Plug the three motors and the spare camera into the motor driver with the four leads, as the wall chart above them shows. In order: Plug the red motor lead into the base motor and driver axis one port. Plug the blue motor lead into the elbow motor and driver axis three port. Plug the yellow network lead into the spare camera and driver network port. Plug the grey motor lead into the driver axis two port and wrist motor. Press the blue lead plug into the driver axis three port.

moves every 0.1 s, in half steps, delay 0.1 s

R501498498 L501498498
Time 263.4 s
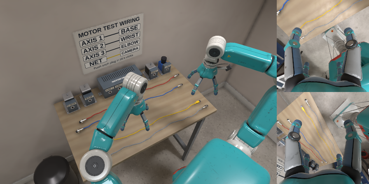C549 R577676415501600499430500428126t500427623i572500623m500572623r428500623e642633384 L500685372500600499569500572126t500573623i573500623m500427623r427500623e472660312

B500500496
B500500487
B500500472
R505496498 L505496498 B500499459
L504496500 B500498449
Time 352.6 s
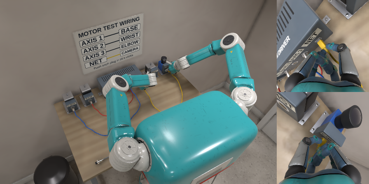C549 R558749516472580553588498548009t500488620i483500577m500510621r511500599e621656466 L504750478469579553586499550004t500520623i482500577m500503615r511500598e478672402

L498498496m500502497
L496498495m500502496
L493498500m500501499r505500494
L490496508
L489496514m500500501
L485496517
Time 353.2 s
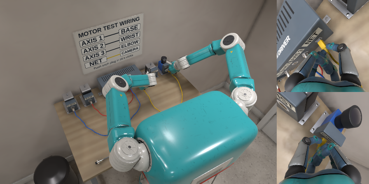C549 R558749515472580553588498548009t500488620i483500577m500510621r511500599e621656466 L503750478470579553587499550004t500520623i482500577m500503615r511500598e477672402

L482496517m500502501
L481496516
Lm500503501
L488498512
L490496513
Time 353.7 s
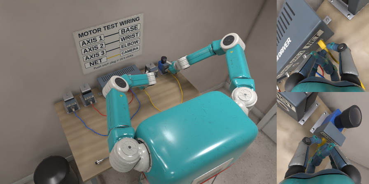C549 R558749515472580554588498548009t500487620i483500577m500510621r511500599e620656466 L503750479470579553587499550004t500521623i482500577m500504615r511500598e477673402

L490496508
L495496501
L500498493
L500498493m500499498
L500498496m500496500
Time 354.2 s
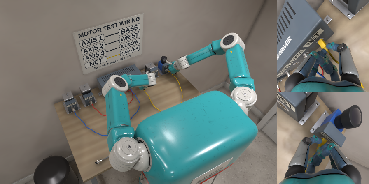C549 R558749516472580553588498548009t500488620i483500577m500510621r511500599e621656466 L503750479469579553586499550003t500521623i482500577m500504616r511500598e477672402

Lm500496499
Lm500499499
Lt500509500m500495505
Lt500512499m500490505
Lt500512499
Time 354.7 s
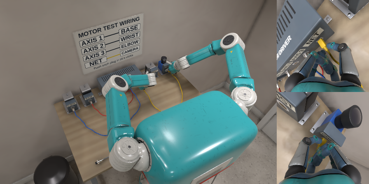C549 R558749516472580553588498548009t500488620i483500577m500510621r511500599e621656466 L503750478469579553586500551008t500522623i482500577m500501616r511500598e477672402

Lt500504499m500492502
Lt500497499m500491502
Lt500494500m500490503
Lm500490502
Lm500490502
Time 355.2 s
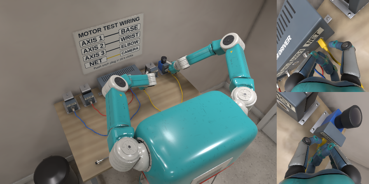C549 R558749516472580553588498548009t500488620i483500577m500510621r511500599e621656466 L503750478469579553586500551029t500528622i482500577m500485622r511500598e477672402

hold
hold
hold
Rt500493500m500503499
Rt500489500m500507499 Lt500501500
Rt500489500 Lt500502501
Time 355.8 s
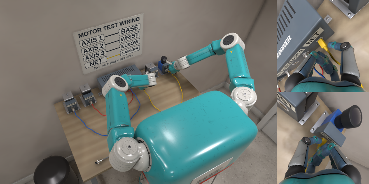C549 R558749516472580553588498548011t500487620i483500577m500511621r511500599e621656466 L503750478469579553586500551036t500526622i482500577m500477623r511500598e477672402

Rt500489499m500507499
Rt500495500m500510502
Rt500499500m500507503
Rt500502501
Rm500501502
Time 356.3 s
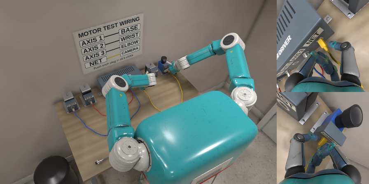C549 R558750515472580553588498548035t500474620i483500577m500522621r511500599e621656466 L503750478469579553586500551038t500529623i482500577m500477623r511500598e477672402

Rt500500501
Rt500499501
Rt500499501
Rt500499501
R502494497t500498501 L500494496
R507482488t500498502 L505482484
R515468476500502500500 L509468470500498500500
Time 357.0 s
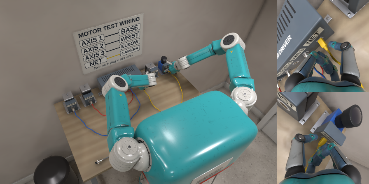C549 R558749515472580553588498548037t500473622i483500577m500523623r511500599e621656466 L503749478469579553586500551038t500529623i482500577m500477623r511500598e477672402

R519464465500510500500 L508462449500488500500
R521468457500518500500 L508462430499480502500
R525476454501526498500e513482494 L506470421499472502500
R526480453501532498500e505486496 L503478418500466500500
R526484450500534500500e499490497 L500484416500464500500
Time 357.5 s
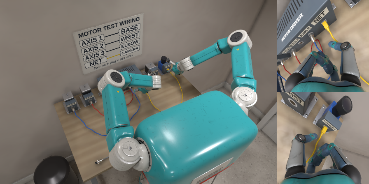C549 R564741505482580557594498533038t500472624i483500577m500523623r511500599e627651464 L505741461460579547576500565038t500529623i482500577m500477623r511500598e474662401

R527488448500536500500 L496490414497464501500
R527488448500536500500 L491492415497464501500
R526492450500534500500 L484496418499464502500
R526494450500534500500 L477500418499464502500e490496497
R527498448500534500500 L472504420500464500500
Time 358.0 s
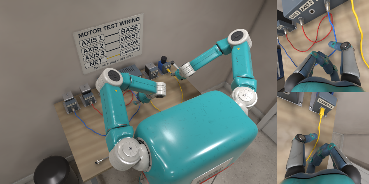C549 R571739491501580560600498501038t500472624i483500577m500523623r511500599e626649464 L502739438447579531551501586038t500529623i482500577m500477623r511500598e472659400

R527500448501534498500e476504504 L468506422500464500500
R526502450501534498500e474502505 L465508423497464501500
R525506452500534500500 L462508423497464501500
R526508450500534500500 L461510425499464502500
R526510450498534499500 L459512428500464500500
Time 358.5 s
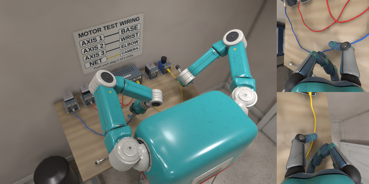C549 R579740478521579557595498469038t500472624i483500577m500523623r511500599e621651465 L492742416439579511519501598038t500529623i482500577m500477623r511500598e465660398

R525512452498536499500 L456512429498464499500
R525516452500534500500 L457510427498466499500
R525518452500534500500 L459510426499466502500
R525516452500534500500e481522505 L459510426499464502500
R525512452500534500500e482518503 L459510426498464499500
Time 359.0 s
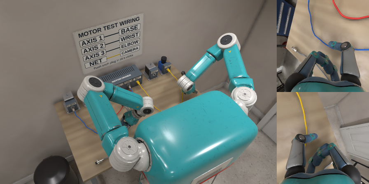C549 R586745464538579547580498440038t500472624i483500577m500523623r511500599e616657467 L480745396439579490486502599038t500529623i482500577m500477623r511500598e453664393

R526512450498534499500 L460508424498464499500
R526510453498534499500 L461506425500466500500
R527508451500532500500 L464506424500466500500
R526506450501528498500 L465504423498470499500
R526504450500518500500 L468502422498480499500e458500458
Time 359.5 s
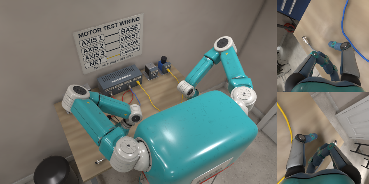C549 R594748451551579533557497418038t500472624i483500577m500523623r511500599e614662467 L469748374446579470454502589038t500529623i482500577m500477623r511500598e438667382

R527504451500508500500 L471502424499490502500
R527502456 L477500437499496502500
R521500461 L484498453
R512498477 L492496474
R505498491 L498496492500500500500
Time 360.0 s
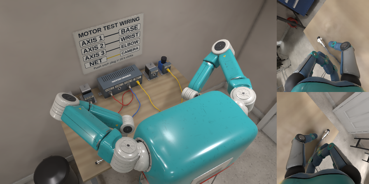C549 R600749440554579531552497415038t500472624i483500577m500523623r511500599e613667468 L463748358449579466448503585038t500529623i482500577m500477623r511500598e430667372

L500498500
hold
L501498498
hold
Lt500488500
hold
Lt500487500
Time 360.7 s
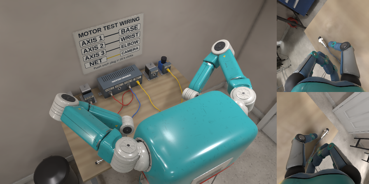C549 R600749439554579530552497415038t500472624i483500577m500523623r511500599e613668468 L463748357449579466448503585038t500528623i482500577m500477623r511500598e429667371

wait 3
Lt500499499
Lt500498498
Lt500498498
hold
hold
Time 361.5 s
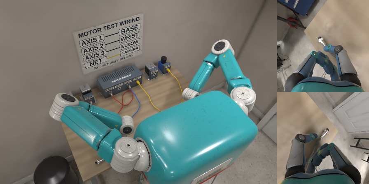C549 R600749439554579530552497415038t500472624i483500577m500523623r511500599e613668468 L463748357449579466448503585021t500511622i482500577m500477623r511500598e429667371

Rt500510500
Rt500513500
Rt500513500
Rt500507499
hold
hold
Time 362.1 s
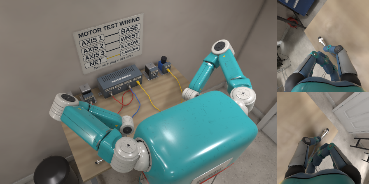C549 R600749439554579530552497415024t500486624i483500577m500523623r511500599e613668468 L463748357449579466448503585021t500511621i482500577m500477623r511500598e429667371

Rt500501500
Rt500502499
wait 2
R511504505t500501499 L490504494e498488499
R523508512 L478510489e499486495
R528514512500502500500 L477514491500502500500e494492491
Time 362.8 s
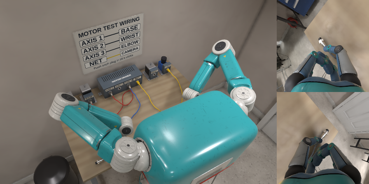C549 R602750440554579531552497415021t500489622i483500577m500523623r511500599e614668468 L461749357449579466448503585021t500511621i482500577m500477623r511500598e429667371

R523518512 L480518490
R519522511 L482522491502502501500
R516524508 L488522493
R511522505e506512501 L493520496
R506518501e499508502 L496520495
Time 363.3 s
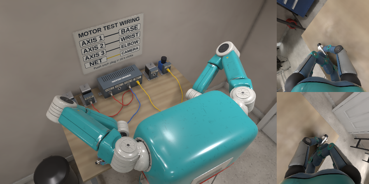C549 R607756443554579530552497414021t500489621i483500577m500523623r511500599e620671468 L457755355448579467449502586021t500511621i482500577m500477623r511500598e427668369

R503510499
hold
L501498498
hold
hold
